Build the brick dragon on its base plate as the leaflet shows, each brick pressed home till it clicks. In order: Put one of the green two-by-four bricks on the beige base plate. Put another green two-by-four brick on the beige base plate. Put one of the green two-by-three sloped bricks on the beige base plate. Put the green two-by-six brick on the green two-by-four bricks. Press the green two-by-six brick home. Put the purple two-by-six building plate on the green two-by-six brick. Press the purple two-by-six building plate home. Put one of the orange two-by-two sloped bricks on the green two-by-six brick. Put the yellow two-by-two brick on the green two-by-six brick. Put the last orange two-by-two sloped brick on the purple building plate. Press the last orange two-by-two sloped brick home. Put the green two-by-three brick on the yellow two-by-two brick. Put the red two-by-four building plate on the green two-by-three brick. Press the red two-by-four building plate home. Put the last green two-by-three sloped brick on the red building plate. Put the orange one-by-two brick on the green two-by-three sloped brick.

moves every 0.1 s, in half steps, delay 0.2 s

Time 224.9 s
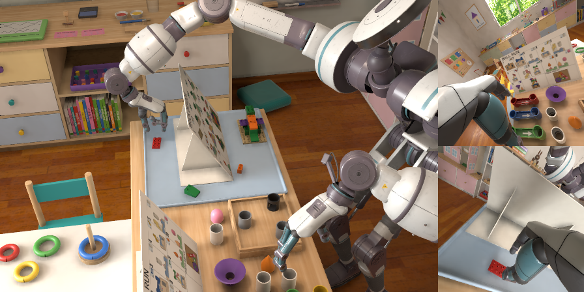C539 R431790640500600500600500498035t521522656i522599658m509554593e491678669 L546744451500600500586500552119t522514652i530370654m506370654e673719426

hold
hold
R500504500t500502501i500499501
R500508500t500506501i499495501
R499510498t500509501i499492501
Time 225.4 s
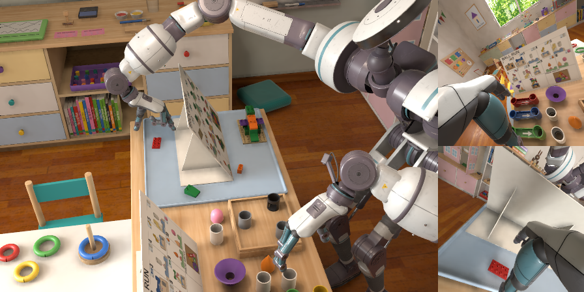C539 R431790640500600500600500498085t521486652i522630653m509554593e491678669 L546744451500600500586500552119t522514652i530370654m506370654e673719426

R499508498t500511501i500491501
R499508498500498500500t500511501i500490501
R501510497i500490500
R501512497i500489500
R499514498t500501498i500489500
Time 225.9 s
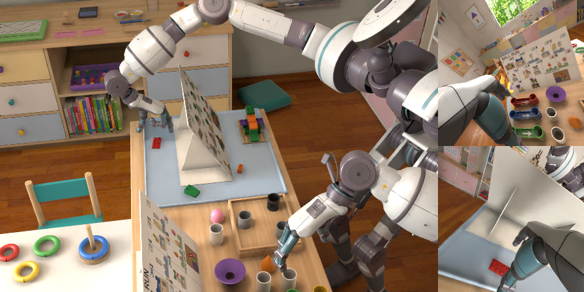C539 R431792640500600500600500499067t521498655i521618654m509554593e491679669 L546744451500600500586500552119t522514652i530370654m506370654e673719426

R499516498t500504499i500490494
R501516497t500508499i501490488
R501516497t500509499i503491484
R499516498500498500500t501510493i503492487
R499518498t502511485i502496492
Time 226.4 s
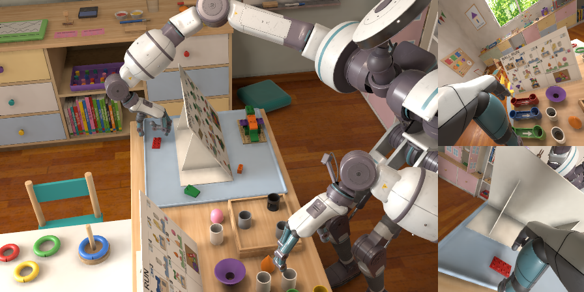C539 R431796639500600500600500499050t521507653i522599649m509554593e490681667 L546744451500600500586500552119t522514652i530370654m506370654e673719426

R499516498t502511482i500497497
R499514498t501504490i500499499
R499512498t500504494
R500512500t499500501i500498499
R500512500t500505501i501494499m500500497
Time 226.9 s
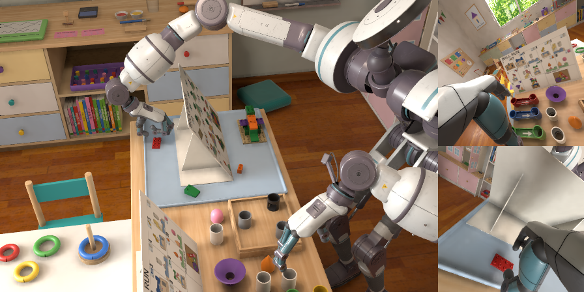C539 R431800639500600500600500500029t524523636i525591635m509554593e489684666 L546744451500600500586500552119t522514652i530370654m506370654e673719426

R500510500t501501498i500500501m499500500
R499508498t501501498i500499500m499500500
R500506500t500500497i499503500m500500501
R502504499t500500499i500502500
hold
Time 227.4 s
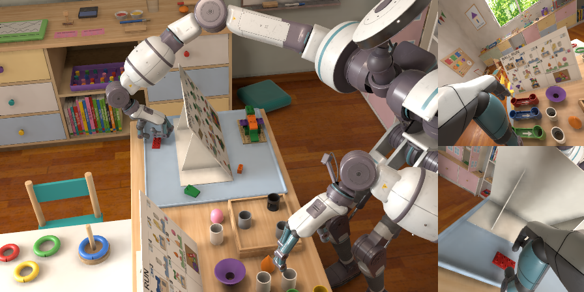C539 R431803639500600500600500500025t524526634i525589635m508554592e488686665 L546744451500600500586500552119t522514652i530370654m506370654e673719426

R500502500
hold
R500502500
R500502500
hold
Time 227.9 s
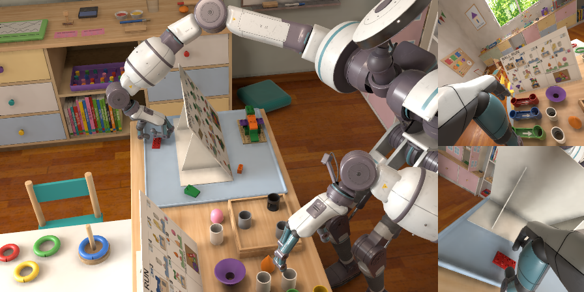C539 R431804639500600500600500500026t524526633i525590635m508554592e488686665 L546744451500600500586500552119t522514652i530370654m506370654e673719426

hold
hold
R502512499
R504524500
R503530501
R500526500498500501500
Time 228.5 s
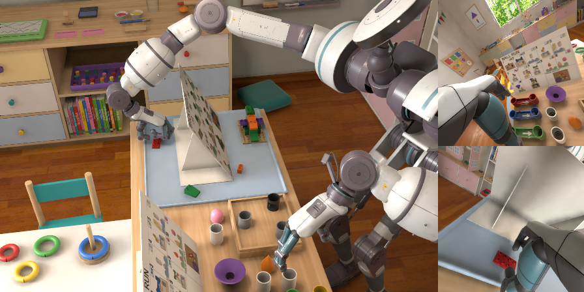C539 R431805639500600500600500500026t524526633i525590635m508554592e488687664 L546744451500600500585500552119t522514652i530370654m506370654e673719426

R499520498
R500516500
hold
hold
hold
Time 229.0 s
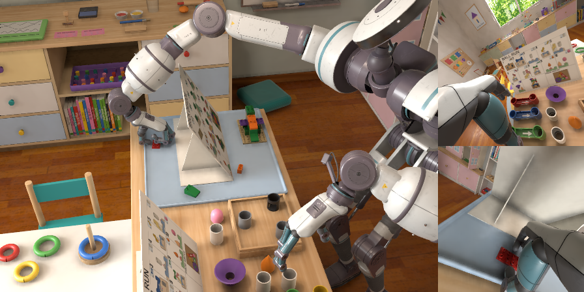C539 R431811639499600500600501500026t524526633i525590635m508554592e487690664 L546744451500600500586500552119t522514652i530370654m506370654e673719426

Rt500502500i500498500
Rt500505500i501495500
R500502500
Ri501495500
Rt500502500i500495500
Rt500502500i500495500
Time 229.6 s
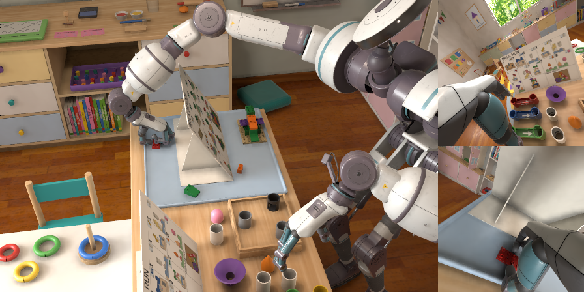C539 R431811639499600500600501500020t524530633i526586635m508554592e487690664 L546744451500600500586500552119t522514652i530370654m506370654e673720426

Rt500502500i500495500
Rt500503500i501495500
Rt500504500i501495500
R498502501t500501500i500499500
Rt500502499i500498499m500500497
Ri500498498m500499496
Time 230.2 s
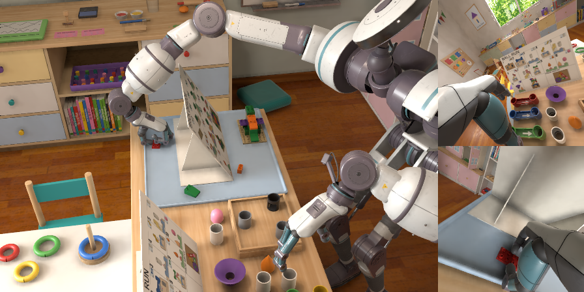C539 R431811639500600500600500500014t525533633i526579636m509554592e487690664 L546744451500600500586500552119t522514652i530370654m506370654e673719426

R500502500t500504499i501495498
Rt500503499m500500496
hold
Rm500500496
Rm500500496
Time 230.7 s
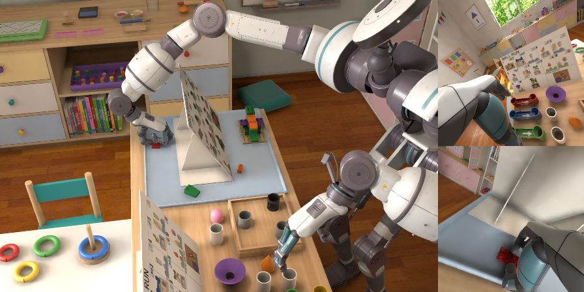C539 R431811639500600500600500500013t525534633i526580635m509554587e487690663 L546744451500600500586500552119t522514652i530370654m506370654e673719426

hold
R501492502m500501497
R500480506
R501466519
R503460535500498500500
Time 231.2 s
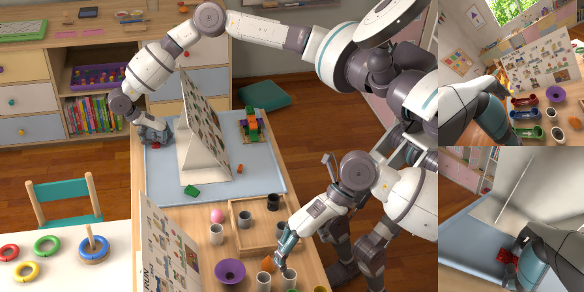C539 R431810639500600500600500500013t525534634i526580635m509555582e487690664 L546744451500600500586500552119t522514652i530370654m506370654e673720426

R503458559
R502460578499496498500
R503466595501496497500
R502472606502496499500
R505474612502496499500
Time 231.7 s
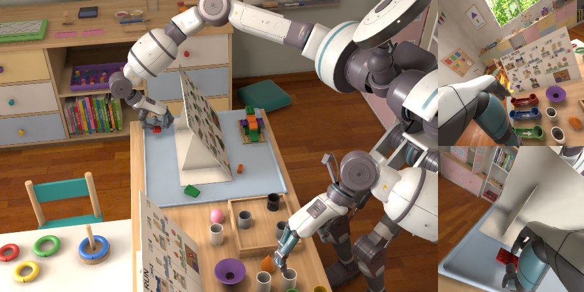C539 R432799653500600499600500502013t525534634i526580635m509555581e491683673 L546744451500600500586500552119t522514652i530370654m506370654e673719426

R510476614500496500500
R517476611502496499500
R527476610502496499500
R541472600502496499500
R554470591502496499500
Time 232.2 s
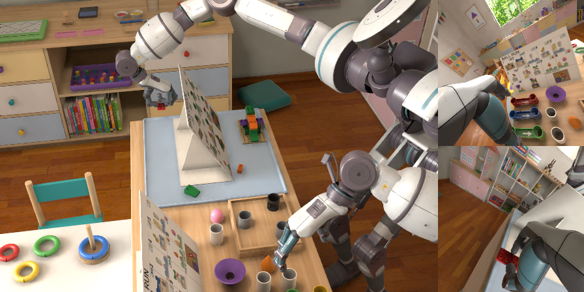C539 R435792682500600499600500506013t525534634i526580635m509555581e499681690 L546744451500600500586500552119t522514652i530370654m506370654e673719426

R563472568502496499500
R566476549502496499500e555464554
R568478536502496499500e544440524
R577474526e540412499
R593472520501498497500e543402490
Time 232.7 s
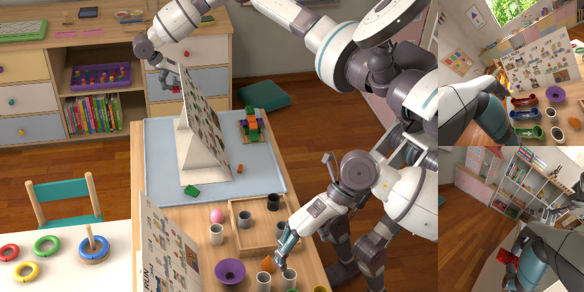C539 R450786701500600499600500509013t525534634i526580635m509555581e514675709 L546743451500600500586500552119t522514652i530370654m506370654e673719426

R604472509e552410497
R611478494501498497500e560422505
R611486477e556432502
R610492462e549440498
R605496449e546458508
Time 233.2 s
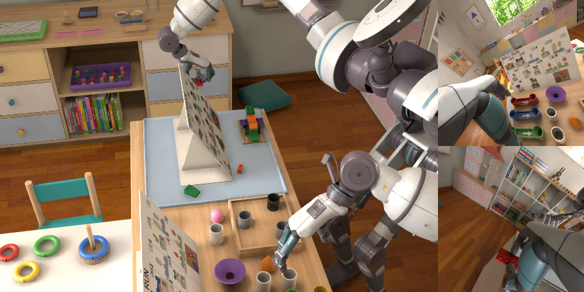C539 R476780703500600499599500512013t525534634i526580635m509555581e528653710 L546744451500600500586500552119t522514652i530370654m506370654e673719426

R598500438e539468506
R594506432499500498500
R590508427
R585510426
R581510428
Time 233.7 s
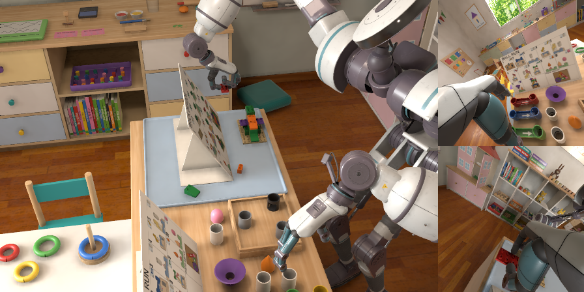C539 R502780688500600499599500512013t525534634i526580635m509555581e539642711 L546744451500600500586500552119t522514652i530370654m506370654e673719426

R574512435499500498500
R563514446
R548514458
R536514467499498498500
R522512479
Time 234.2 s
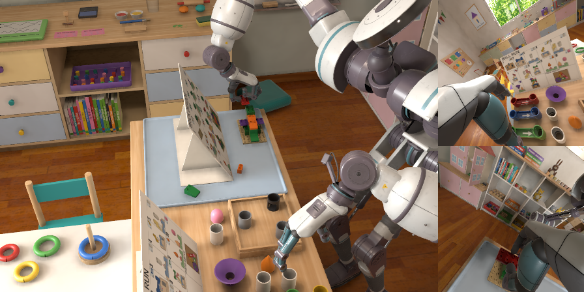C539 R521784672500600500599500512013t525534634i526580635m509555581e539638708 L546744451500600500585500552119t522514652i530370654m506370654e673719426

R509508490
hold
hold
Ri500496499
hold
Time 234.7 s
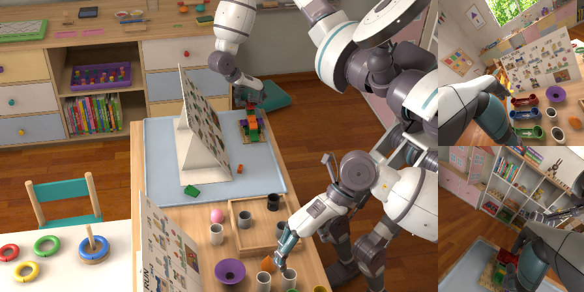C539 R525786668501600500599499513013t525534634i526580635m509555581e537639707 L546744451500600500586500552119t522514652i530370654m506370654e673719426

hold
hold
hold
hold
R502502499507500502500
R502502499513500501500
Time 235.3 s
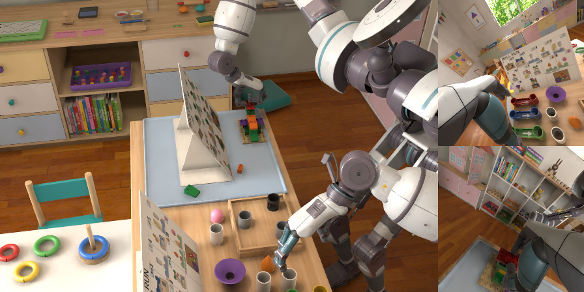C539 R525786668501600500599499513013t525534634i526580636m509555581e537639707 L546744451500600500586500552119t522514652i530370654m506370654e673719426

R501508497511500500500
R499512498
R498512501
R499508503
R501506502
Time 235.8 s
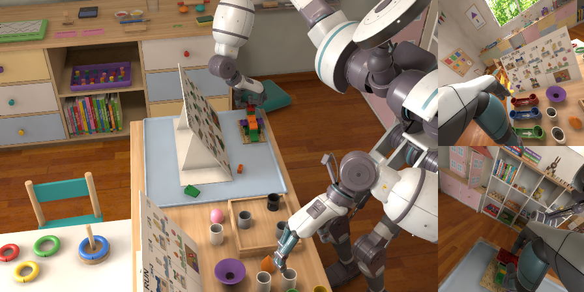C539 R525788668501600506599499513013t525534634i526580636m509555581e533639703 L546744451500600500586500552119t522514652i530370654m506370654e673719426

R502506499
R502510499
R500514500
hold
hold
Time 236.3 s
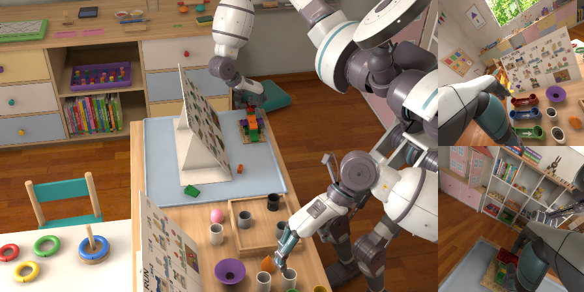C539 R525789668500600506599499513013t525534633i526580636m509555581e532640704 L546744451500600500586500552119t522514652i530370654m506370654e673719426

hold
R500506500t500501499i500497499
R500504500t499500500i500499500
Rt500499500i500501500
R500502500
R500500500t500498500i500501500
R500494500t500498500i500501500
R500484500t500494500i499506500m500500501
R500472500t500492501i499510499m500499506
R501462502t500495500i499508499m500500507
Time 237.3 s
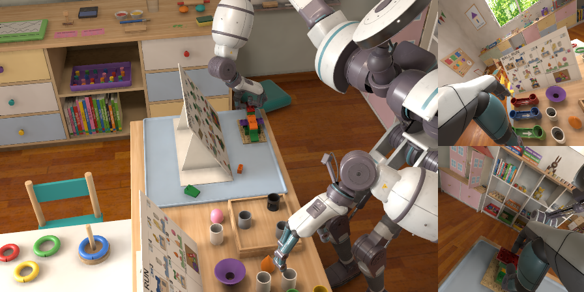C539 R525789668501600506599499513016t525532633i526582636m509555581e532640704 L546744451500600500586500552119t522514652i530370654m506370654e673719426

R500460500m500500507
R502474499m500500506
hold
Ri500499500
R498502501
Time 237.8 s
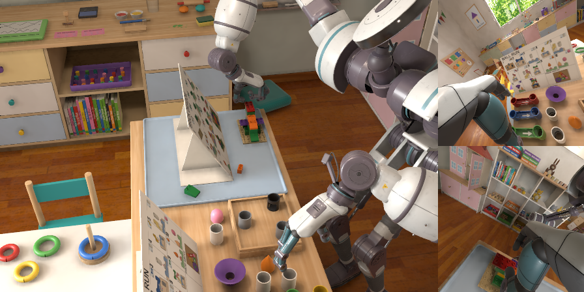C539 R525780668500600506599499513027t525526633i525591635m509554590e538635703 L546744451500600500586500552119t522514652i530370654m506370654e673719426

Rm500500501
hold
Rt504502502i500504502m500500502
Rt532519504i500523509m499499518
Rt555544495i503556504m497536555
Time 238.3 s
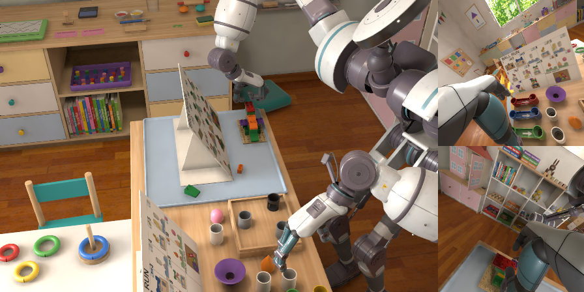C539 R525781668501600506599499513026t525526633i525590635m509554593e538635703 L546744451500600500586500552119t522514652i530370654m506370654e673719426

Rt556566477i506569491m497600553
Rt528575460i512559477m499625516
Rt494564460i511532480m501594483
Ri507513489m501540478
Rt487515491i501499501m500509493
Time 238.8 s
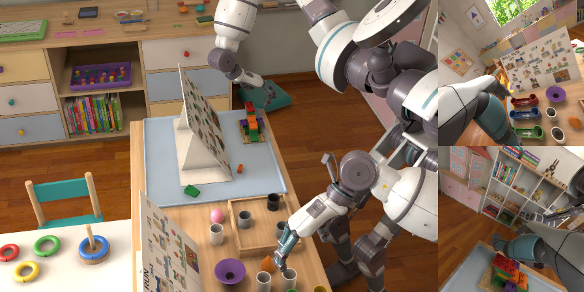C539 R525781668501600506599499513044t591589616i531664632m505643654e538635703 L546744451500600500586500552119t522514652i530370654m506370654e673719426

Rt496494505i492472524m499477514
Rt494474515i487433537m499418519
Rt482456516i491401528m501382480
Rt466446505i497414509m503404448
Rt464452494m502455447
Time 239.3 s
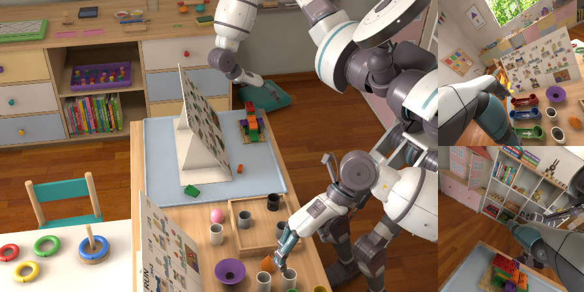C539 R525781668501600506599499513011t573618600i529648645m505650651e538635703 L546744451500600500586500552119t522514652i530370654m506370654e673719426

Rt475472493i501481496
Rt487486496i500495499m501497491
Rt495497496i500495499m500500494
R498500494496500501500t498498498i500498499
R496502484490498502500t498499498i501496499
